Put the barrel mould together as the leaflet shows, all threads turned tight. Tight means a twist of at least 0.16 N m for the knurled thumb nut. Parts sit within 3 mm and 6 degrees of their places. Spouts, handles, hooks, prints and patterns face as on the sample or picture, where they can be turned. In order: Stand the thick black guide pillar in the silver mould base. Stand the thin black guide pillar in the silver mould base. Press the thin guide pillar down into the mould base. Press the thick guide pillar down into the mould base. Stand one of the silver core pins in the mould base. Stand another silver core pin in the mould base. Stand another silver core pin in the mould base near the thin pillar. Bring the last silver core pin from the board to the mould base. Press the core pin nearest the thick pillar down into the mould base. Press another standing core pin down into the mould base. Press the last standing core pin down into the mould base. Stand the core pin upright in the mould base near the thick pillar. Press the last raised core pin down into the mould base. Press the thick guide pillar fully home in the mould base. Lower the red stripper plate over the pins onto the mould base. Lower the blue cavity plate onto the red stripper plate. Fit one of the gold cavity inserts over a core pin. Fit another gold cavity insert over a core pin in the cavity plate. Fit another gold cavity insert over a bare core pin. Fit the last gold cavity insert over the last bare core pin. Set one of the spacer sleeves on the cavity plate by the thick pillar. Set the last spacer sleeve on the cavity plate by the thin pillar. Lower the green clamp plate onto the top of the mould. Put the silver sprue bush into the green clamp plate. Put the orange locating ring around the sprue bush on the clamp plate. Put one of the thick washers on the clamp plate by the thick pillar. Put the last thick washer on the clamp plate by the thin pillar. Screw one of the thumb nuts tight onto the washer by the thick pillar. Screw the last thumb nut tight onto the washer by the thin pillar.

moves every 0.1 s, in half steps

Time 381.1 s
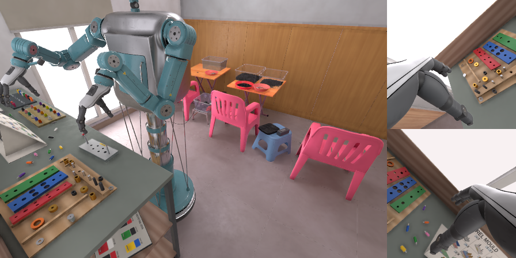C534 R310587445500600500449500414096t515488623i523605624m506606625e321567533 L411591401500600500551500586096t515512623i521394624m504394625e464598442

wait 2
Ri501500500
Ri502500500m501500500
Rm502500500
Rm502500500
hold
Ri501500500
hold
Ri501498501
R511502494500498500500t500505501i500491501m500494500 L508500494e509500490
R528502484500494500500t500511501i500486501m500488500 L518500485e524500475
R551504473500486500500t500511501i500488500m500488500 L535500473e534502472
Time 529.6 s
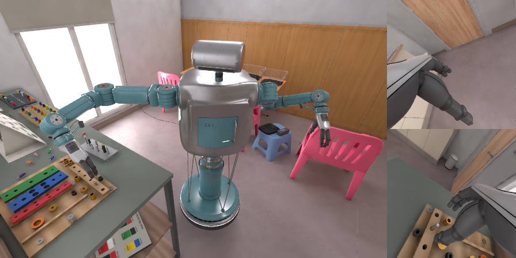C534 R394641388508600505575497433063t516504625i524580625m506583625e393593465 L664656457500600500497500600096t515512623i521394624m504394625e618635524

R502544496511478504500t500510500i500488500m500488500
R500530500507486502500t500511500i500489500m500488500
Rt500511500i500495500m500495500
Rt500511500i500496500m500494500
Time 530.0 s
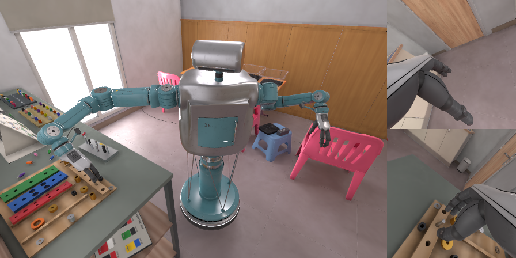C534 R394648387506599512581502442040t516514625i524568625m506570626e393594459 L664656457500600500497500600096t515512623i521394624m504394625e618635524

Rt500511500
Rt500501500m500498500
Rt500504499i500497499m500496499
R499504498t499504500i500500499m500499500
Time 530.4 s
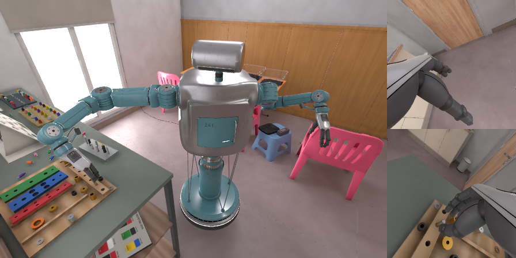C534 R394648387506599512581502442028t516523625i524566625m506566626e393594459 L664656457500600500497500600096t515512623i521394624m504394625e618635524

R499516498498500501500t500504500i500499500m500498500
R499528498498502501500t500506499i500498500m500498499
R499534498t500502500i500501501m500501500
R500534500
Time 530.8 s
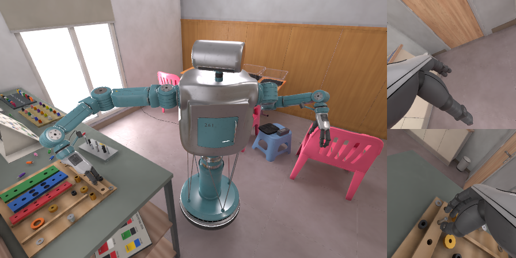C534 R393653387505599511581502441020t515528624i524564625m506564625e393594458 L664656457500600500497500600096t515512623i521394624m504394625e618635524

R502528499
R500518500
R500508500
hold
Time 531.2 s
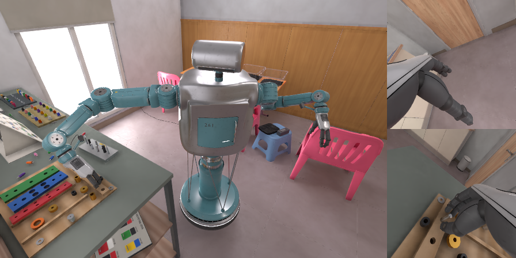C534 R393657387505599511581502441023t515528624i524566626m506566625e393595458 L664656457500600500497500600096t515512623i521394624m504394625e618635524

hold
Rt500502500i500497500m500498500
Rt500505500i500494500m500495500
Rt500505500
Rt500505500i500494500m500495500
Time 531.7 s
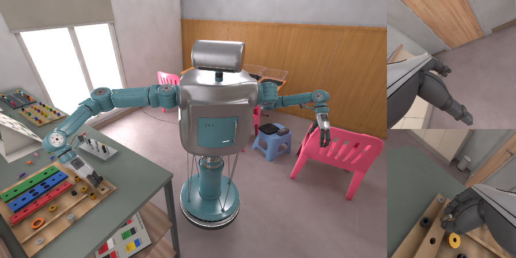C534 R394657387505599511581502441014t515532624i524560626m506561625e393595458 L664656457500600500497500600096t515512623i521394624m504394625e618635524

Rt500505500i500494500m500495500
Rt500505500i500494500m500495500
Rt500505500i500493500m500495500
Rt500505500i500494500m500495500
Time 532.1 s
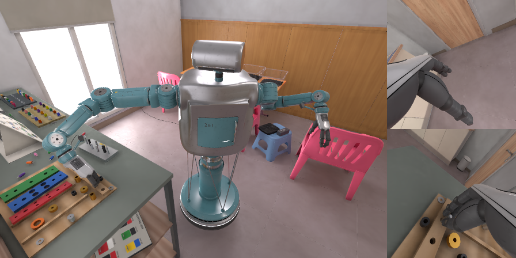C534 R394657387505599511581502441004t516537625i524554626m506556626e393595458 L664656457500600500497500600096t515512623i521394624m504394625e618635524

Rt499500500i500498499m500495500
Rt500503499i499496499m500499499
Rt500508497i499495498m500498498
Rt501513496m500498498
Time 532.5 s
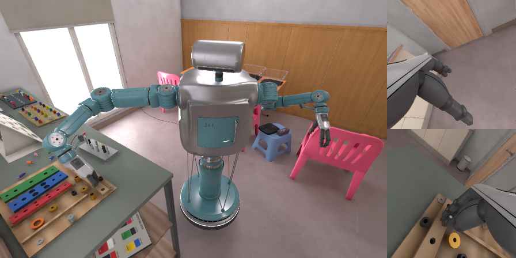C534 R394657387505599511581502441001t515537625i524551626m507555625e393595458 L664656457500600500497500600096t515512623i521394624m504394625e618635524

Rt501511496i499496498
Rt501510497i498495498m499495498
hold
Rt501507498
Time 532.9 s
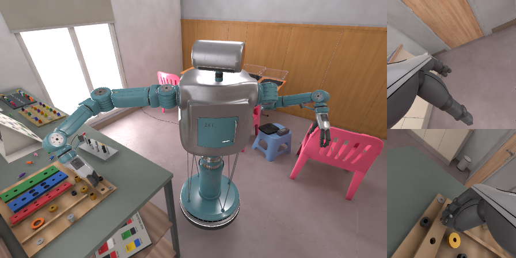C534 R394657387505599511581502441000t515538624i524552626m506554625e393595458 L664656457500600500497500600096t515512623i521394624m504394625e618635524

Rt501508498m500496498
hold
R500494500
R500486500
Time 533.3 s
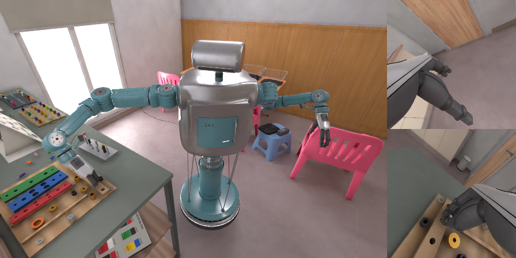C534 R394656387505599511581502441000t515538625i524552626m506554625e393595458 L664656457500600500497500600096t515512623i521394624m504394625e618635524

R498474501497498500500
R500460503497494500500
R496444517497488500500
R489434537496482498500
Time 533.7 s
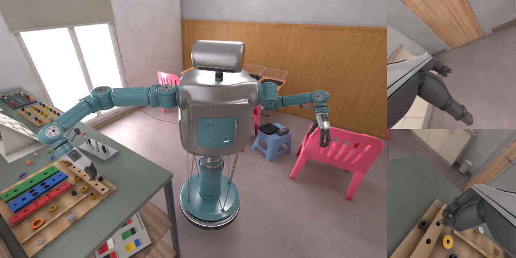C534 R393646389505599509584501446000t515539624i524551626m506554625e393594460 L664656457500600500497500600096t515512623i521394624m504394625e618635524

R482444562495478497500
R475464583495474497500t501509497e500498550
R471482597495470497500e502498553
R469494601495468497500e505496553
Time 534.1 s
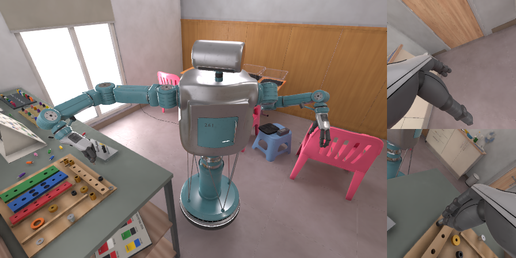C534 R387639407506600506593497464000t515539624i524551626m506554625e393593470 L664656457500600500497500600096t515512623i521394624m504394625e618635524

R468500602495466497500
R469502601495466494500
R469502601495468494500
R469502601495468494500
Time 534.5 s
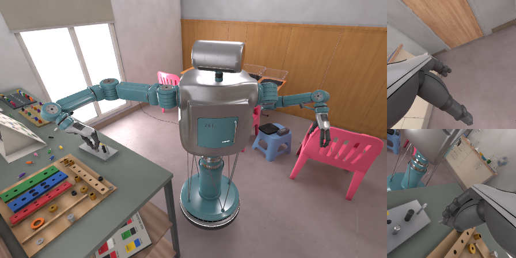C534 R381640429508600502599492488000t515539624i524551626m506554625e395591480 L664656457500600500497500600096t515512623i521394624m504394625e618635524

R468508599498468494500e509478526
R470518595498470494500e508466519
R476534580496474495500e504470507
R480550561496476495500e500490497
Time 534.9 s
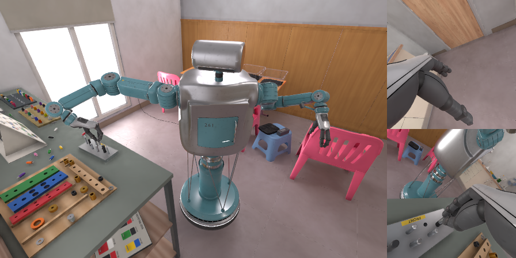C534 R375645447513599501599487509000t515539624i524551626m506554625e396586485 L664656458500600500497500600096t515512623i521394624m504394625e618635524

R488554536500482497500
R494546515500488500500
R498528504500494500500
hold
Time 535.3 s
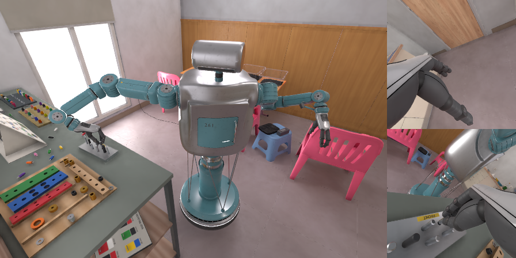C534 R374653451514599502598486516000t515539624i524551626m506554625e396587483 L664656457500600500497500600096t515512623i521394624m504394625e618635524

hold
hold
R502500499499500498500
R503502497497500497500
R504504499498500494500
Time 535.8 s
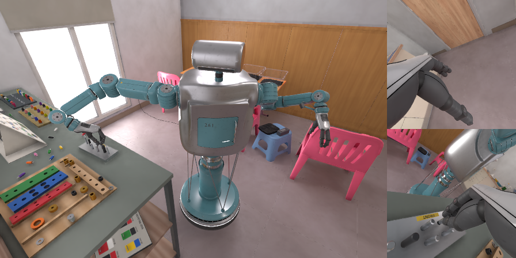C534 R374653450515599501598485516000t515539624i524551626m506554625e395588482 L664656457500600500497500600096t515512623i521394624m504394625e618635524

R504504499498500494500
R503506497
R502508499
R500512500
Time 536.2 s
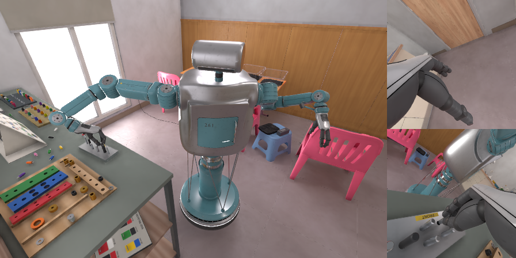C534 R375654450517598500597483517000t515539624i524551626m506554625e395588482 L664656457500600500497500600096t515512623i521394624m504394625e618635524

R500516500
R500516500
hold
hold
R499508498
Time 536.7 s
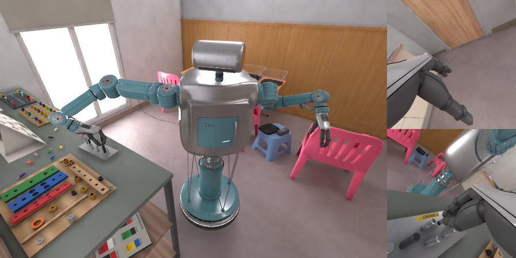C534 R375655450518598500597483517000t515539624i524551626m506554624e395589481 L664656457500600500497500600096t515512623i521394624m504394625e618635524

R497502500
R496496501
R496494501
R497494503
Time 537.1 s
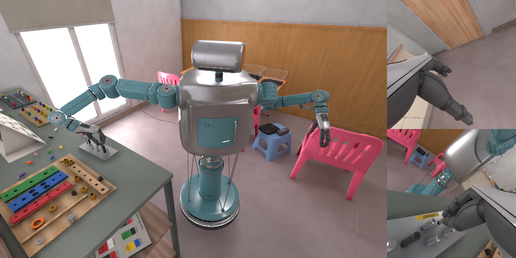C534 R374654450517598500597483517000t515539624i524551626m506555625e395588481 L664656457500600500497500600096t515512623i521394624m504394625e618635524

hold
hold
hold
R503502497498500501500
R506506498497500503500
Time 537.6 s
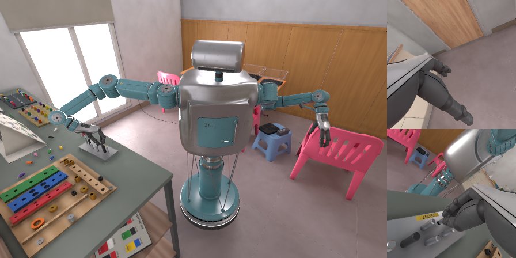C534 R375654450517599499597484517000t515539624i524551626m506555625e395588482 L664656457500600500497500600096t515512623i521394624m504394625e618635524

R504508499
R501510502
R500516500
R499520498
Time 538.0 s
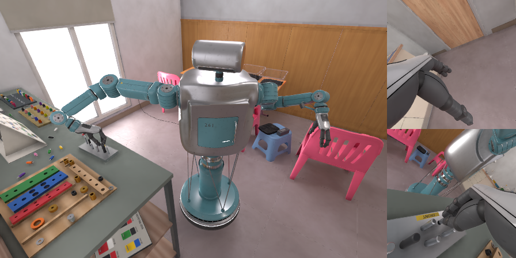C534 R375655450516599499597484517000t515540624i524551626m506554624e395588482 L664656457500600500497500600096t515512623i521394624m504394625e618635524

hold
R499518498
hold
hold
R497506500
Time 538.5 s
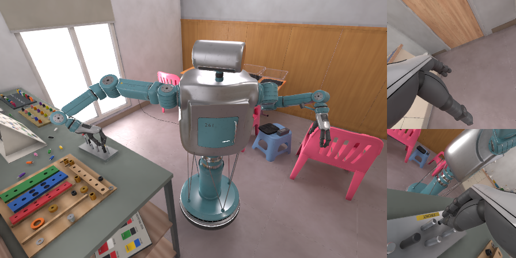C534 R375655450517599499597484517000t516540624i524551626m506554624e395588482 L664656457500600500497500600096t515512623i521394624m504394625e618635524

R494498502
R496498501
hold
hold
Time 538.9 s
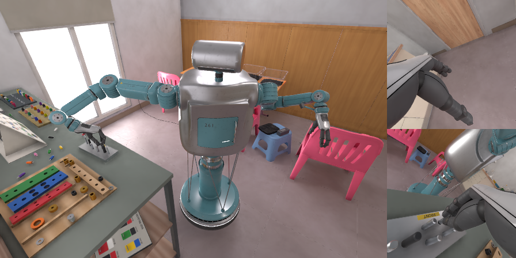C534 R374654451516599499597484517000t515540624i524551626m506555625e395588482 L664656457500600500497500600096t515512623i521394624m504394625e618635524

R502500499
R503502497499500498500
R504502499
R504502499499500498500
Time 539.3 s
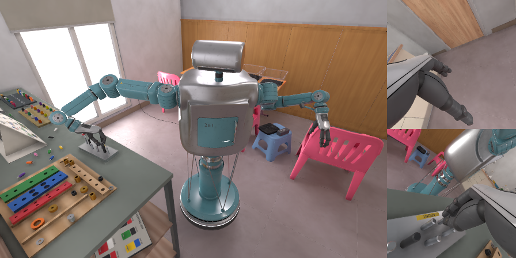C534 R375655450517599498597484517000t515540624i524551626m506555625e395588482 L664656457500600500497500600096t515512623i521394624m504394625e618635524

R503506497
R502510499
R500516500
R500520500
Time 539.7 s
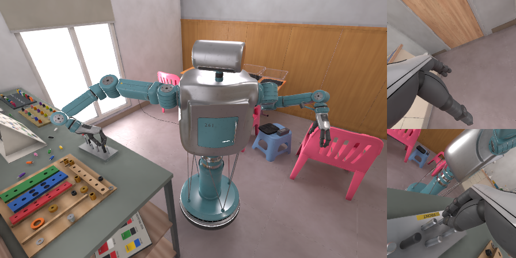C534 R375655450517598498597483517000t515540624i524551626m506555625e395589482 L664656457500600500497500600096t515512623i521394624m504394625e618635524

hold
R500514497
hold
hold
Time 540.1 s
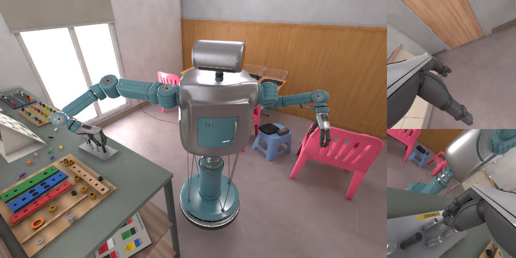C534 R375656450517598498597483517000t515540624i524551626m506555625e395589482 L664656457500600500497500600096t515512623i521394624m504394625e618635524

R499506498
R499498498
R497494500
R496490501t501506498m500494497
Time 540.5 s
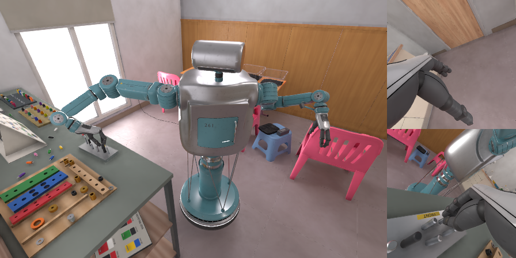C534 R375655450517599498597483517000t515540624i524551626m506556626e395588482 L664656457500600500497500600096t515512623i521394624m504394625e618635524

hold
R498494501
hold
hold
